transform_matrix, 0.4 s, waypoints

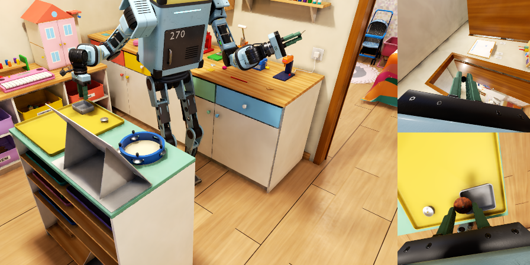R -21 -568 882, 8 -8 -99, -98 -18 -6, 39. L 658 220 1239, 59 66 47, 26 39 -88, 11. Base. Camera 1501 -975 1608, -67 52 -54, 60 80 3
right matrix: 0.170 -0.982 0.078 -0.021 -0.981 -0.177 -0.085 -0.568 0.097 -0.062 -0.993 0.882; gripper: 0.039
left matrix: 0.764 0.255 0.592 0.658 -0.641 0.395 0.658 0.220 -0.066 -0.883 0.466 1.239; gripper: 0.011
base: 0.000 0.000 0.000

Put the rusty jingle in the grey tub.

right matrix: 0.208 -0.978 0.006 -0.058 -0.978 -0.208 0.001 -0.560 0.000 -0.006 -1.000 0.880; gripper: 0.035
left matrix: 0.765 0.255 0.592 0.658 -0.641 0.395 0.658 0.220 -0.066 -0.883 0.465 1.239; gripper: 0.000
